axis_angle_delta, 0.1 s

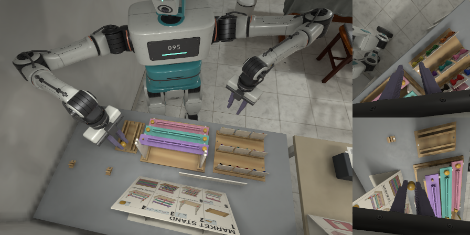R 451 -246 1049, 12 15 -98, -79 61 0, 19. L 329 249 1007, 0 0 -100, 77 63 0, 40. Base. Camera 723 -49 1730, -47 4 -88, 12 99 -2

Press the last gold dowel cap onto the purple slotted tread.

right position: -1.8 2.5 1.8; rotation: 0.04 0.10 0.99 4.4; gripper: 0.0
left position: 0.0 0.0 0.0
base: 0.0 0.0 0.0
